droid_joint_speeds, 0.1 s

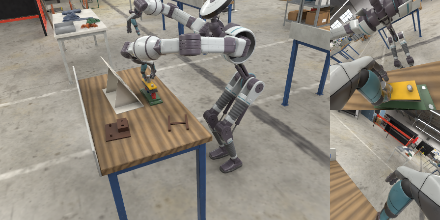R joints 170 75 -115 115 -106 116 -81, 591 -517 333, 1 1 -100, 31 -95 -1, 119, tips 21 -14 152, 30 130 154, 6 130 155. L joints 139 23 -111 87 144 -87 -103, 656 0 148, 0 3 -100, 92 39 1, 29, tips 22 -32 153, 34 -82 154, 9 -82 154. Torso joints 393. Base. Camera 1108 1621 894, -27 -81 -52, -93 36 -8

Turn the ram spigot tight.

[0.01, 0.01, 0.00, 0.01, 0.00, 0.00, -0.01, 0.00, 0.000, 0.000, 0.000, 0.000, 0.000, 0.000, 0.000, 0.000, 0.000, 0.15, 0.49, -0.11, 0.58, -0.14, 1.30, 1.71, 0.77, 0.000, 0.000, 0.000, 0.000, 0.000, 0.000, 0.000, 0.000, 0.000, 0.000, 0.000, 0.000, 0.00]
